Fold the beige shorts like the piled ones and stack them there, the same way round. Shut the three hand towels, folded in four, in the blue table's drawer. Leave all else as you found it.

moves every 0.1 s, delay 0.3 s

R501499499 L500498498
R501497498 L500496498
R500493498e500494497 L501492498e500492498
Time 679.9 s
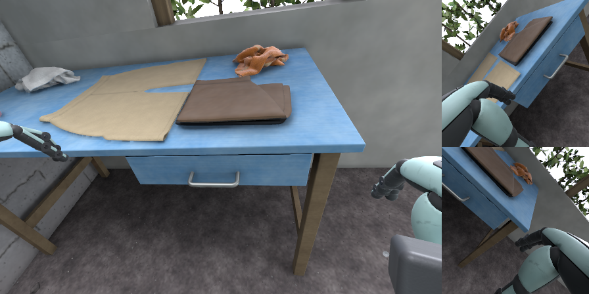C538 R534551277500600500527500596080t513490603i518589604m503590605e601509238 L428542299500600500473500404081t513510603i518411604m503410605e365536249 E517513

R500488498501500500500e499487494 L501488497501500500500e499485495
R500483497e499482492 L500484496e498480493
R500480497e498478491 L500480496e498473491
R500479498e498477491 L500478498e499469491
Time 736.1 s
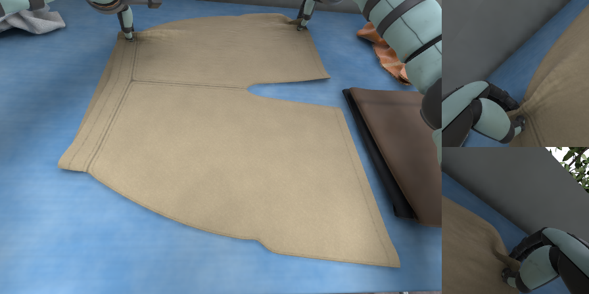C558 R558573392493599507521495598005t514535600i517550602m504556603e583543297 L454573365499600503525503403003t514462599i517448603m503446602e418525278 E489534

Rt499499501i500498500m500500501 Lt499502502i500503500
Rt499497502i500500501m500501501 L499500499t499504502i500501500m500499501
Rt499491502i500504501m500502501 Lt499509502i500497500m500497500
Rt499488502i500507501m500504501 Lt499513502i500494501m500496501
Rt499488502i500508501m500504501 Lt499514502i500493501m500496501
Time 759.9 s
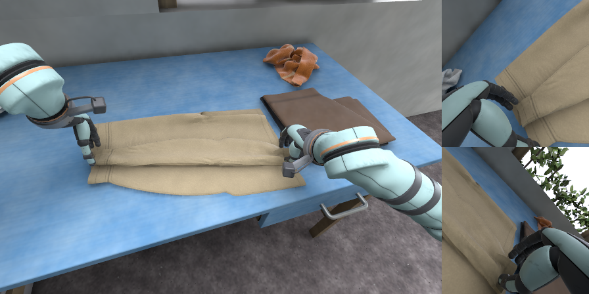C549 R543596330499598518493482598023t513523604i518558605m503561605e610584272 L435591323512595471534468411062t513498605i517423605m503424605e390514262 E489534

R500500501497502500500 L500509498
R500499500498501500500 L500506498
hold
hold
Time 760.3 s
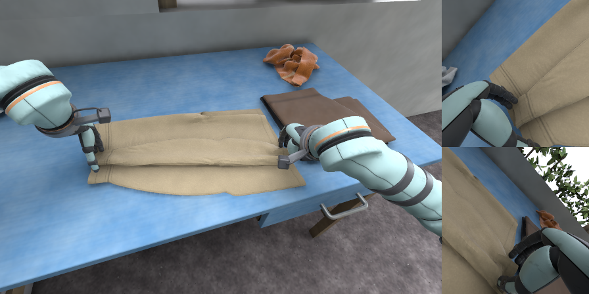C549 R543596330500599512498488599029t513518604i518560605m503561605e608582275 L435596323512595471534468412066t513500604i517421605m503421605e390517264 E489534

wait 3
R500499500 Li501501500
R501499500
hold
hold
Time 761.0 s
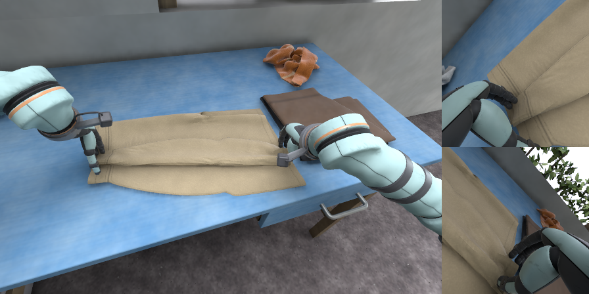C549 R543597331500599511498489599029t513518604i518560605m503561605e608582275 L435597323512595471534468411067t512500604i518421605m503421605e390518264 E489534

hold
Rt500501500i500499500m500499500 L500499499
Rt501510499i500493499m500497500
Rt500501500i500498500m500499500
Rt500507499i500495499m500498500 Li500499500
Rt502520493i499487496m500492498
Rt500503500i500498500m500499500
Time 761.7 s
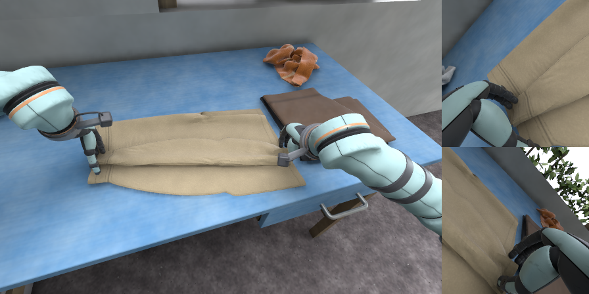C549 R543597331500599511498489599023t513522604i518557605m503559605e608582275 L435597323512595471534468411066t512500604i518422605m503421605e390518264 E489534

Rt501510497i500493498m500496499 Li499500500
R500499498t499491503i501506502m500502501
Rt500508497i500494498m500496499 Li499500501
Rt502519491i499487495m500492497
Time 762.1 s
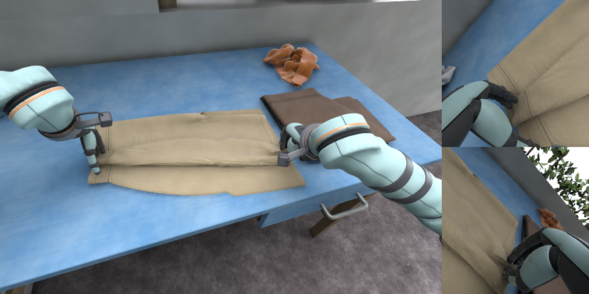C549 R543597331500599511498489599007t514532602i517550603m503555604e608582275 L435597323512595471534468411067t512500604i518421605m503421605e390518264 E489534

Rt504528485i499480491m500489496
Rt504524486i499483492m500490496
R499499499t504525485i500481491m501492497 Li501500499
Rt505527483i499478489m501491496
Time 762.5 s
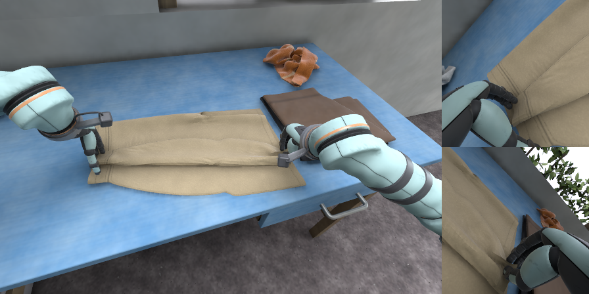C549 R543597330500599511498489599002t514536601i517548603m503552603e608582275 L435597323512595471534468411067t512500604i517421606m503421605e390518264 E489534

Rt504528482m501490496 Li501500499
Ri499477488m500489496
Rt505529481i498476487
hold
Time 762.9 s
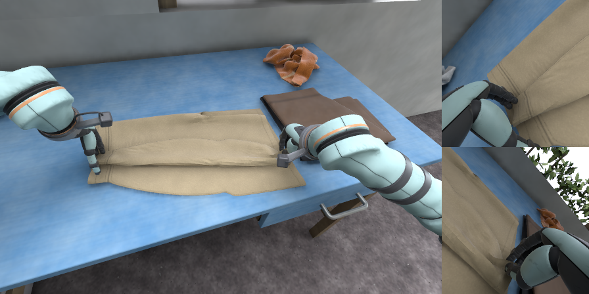C549 R543597330500599511498489599000t514537601i517548604m504549603e608582275 L435597323512595471534468411067t512500604i518421605m503421605e390518264 E489534

Rt505530481i498475487m501489495
Rt505530480
Rt505531480m501488495
Ri498475486m501488494
Rt505532479i498474486
R500498499m500487494
R501495499i498474485 L500499499
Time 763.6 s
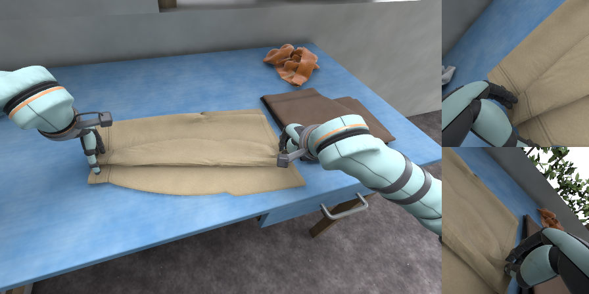C549 R543597330500599511498489599000t514537602i518548605m504548604e608582275 L435597323512595471534468412067t512500604i518421605m503421605e390518264 E489534

R501492499t505533478 L500500499
R501489499i498473485
R502487498 L500500499i500500501
R503487498501496500500 L500500498
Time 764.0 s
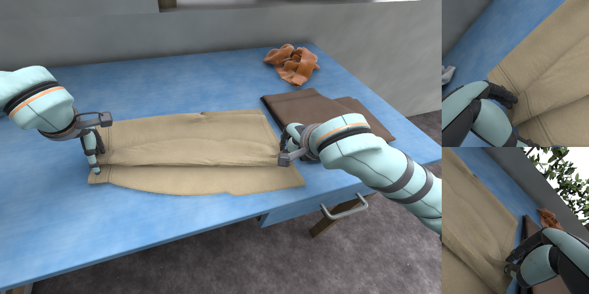C549 R543596330500599511498489599000t513536602i518548605m500547604e608582276 L435598323512595471534468411067t512500604i518421605m503421605e390518264 E489534

R503488498502491500500t506534477i498473484m504488493 L501499497
R503488497502488501500 L501499495
R504489497503488501500 L502499494m501500500
R504490497503488501500i498472484m501487493e505506488 L502499493
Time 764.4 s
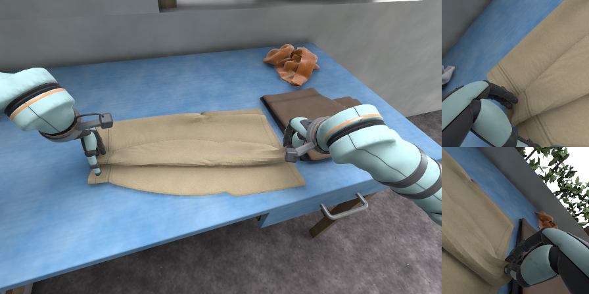C549 R544591330499599512491488599000t513536602i518547605m501547604e611579275 L435598322512595471534469411067t512500604i518421606m503421605e390518264 E489534

R503491497503488501500e504507489 L502499492i499501499
R503491498503488501500 L502499491
R504491497503488501500 L502499491
R504490496503488501500 L502499491i500501500
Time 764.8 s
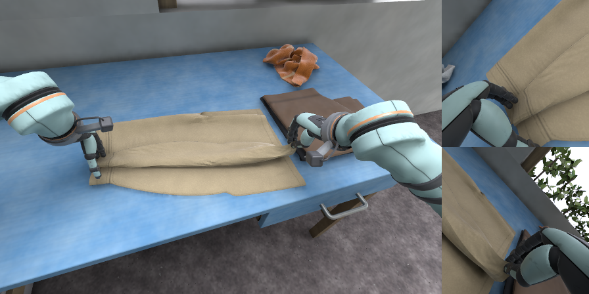C549 R545587329495599515475484596000t514536602i518548605m505547604e613579271 L436598320512595471534469411067t512500604i518421606m504421605e389518264 E489534

R503490496503488501500 L502499491m499501501
R503490496503488501500 L502499492
R503490496503488502500 L502499492
R503490495503488502500 L502498492
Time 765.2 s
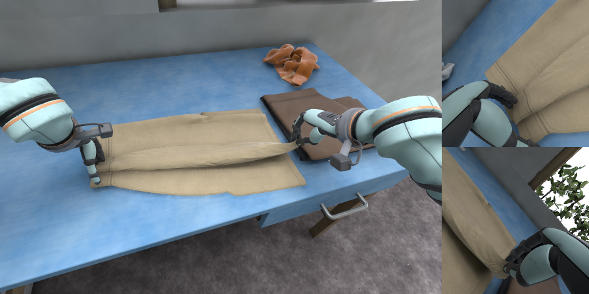C549 R547583328490598519456479587000t515536602i518548606m505546604e616581265 L437598316512595471534469411067t512500604i517421605m504421605e388517262 E489534

R503489495503488502500e499507495 L502498492
R503489495503488502500 L502499491
R502490495503488502500 L502499491m500500499
R502492495502491502500 L501498494i500499500
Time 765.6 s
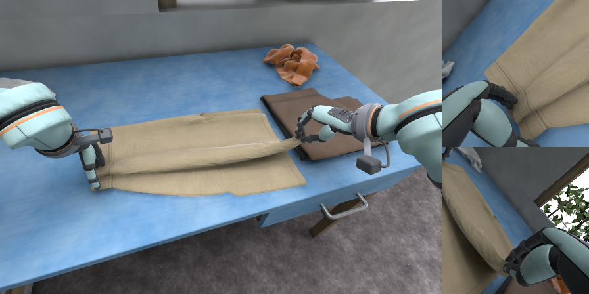C549 R548579327484596521441474577000t515536602i518548606m505546604e617583261 L438598313512595471534469411066t512500604i518422605m503421606e388516262 E489534

R502494496501494501500 L501499496
L500499497
hold
hold
